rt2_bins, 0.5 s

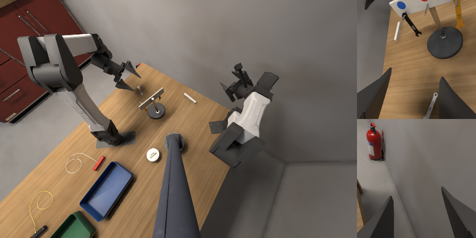R 284 -314 116, 81 16 -56, 45 -77 44, 75. L 301 159 130, -27 -76 -60, -50 64 -59, 75. Camera -105 -7 619, 36 -5 -93, -13 -99 0

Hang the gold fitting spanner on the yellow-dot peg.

1 128 128 128 128 128 128 0 128 128 128 128 128 128 1
